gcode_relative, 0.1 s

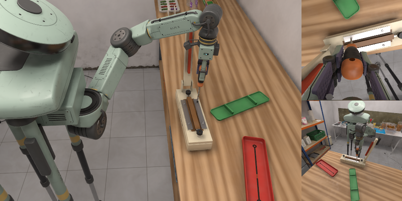R 676 194 236, -1 0 -100, -21 -98 0, 31. Base. Camera 438 -662 889, 2 73 -68, 100 -4 -1

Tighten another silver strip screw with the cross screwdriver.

G91 G1 X-1.3 Y-0.2 Z0.0 A-0.1 B0.1 C-12.5 S21.7
